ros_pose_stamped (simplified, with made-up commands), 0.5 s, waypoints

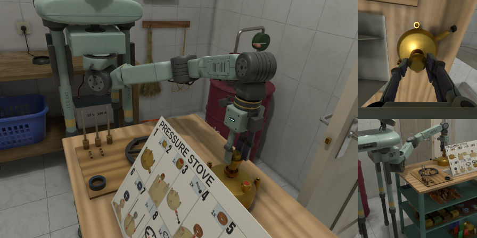R 821 220 157, 0 0 -100, -12 99 0, 43. Base. Camera 1225 -196 563, -76 43 -49, 46 89 7
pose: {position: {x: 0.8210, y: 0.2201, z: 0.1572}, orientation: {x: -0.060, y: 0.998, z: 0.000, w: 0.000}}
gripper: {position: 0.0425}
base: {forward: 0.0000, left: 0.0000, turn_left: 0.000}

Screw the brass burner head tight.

pose: {position: {x: 0.8211, y: 0.2201, z: 0.1563}, orientation: {x: -0.068, y: 0.998, z: 0.000, w: 0.000}}
gripper: {position: 0.0542}
